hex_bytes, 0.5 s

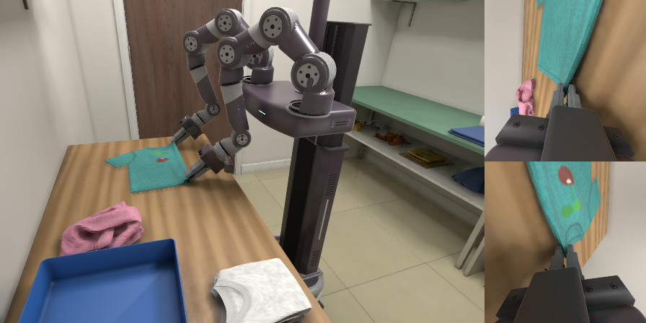R -271 516 1173, -73 62 -29, -58 -78 -23, 10. L -155 517 888, -77 61 -20, 56 79 26, 10. Base. Camera 1326, 2 45 89, 100 -5 0

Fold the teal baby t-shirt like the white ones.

80080080080680B7FEC8E8017FE7F67F77FC805C8C800800800
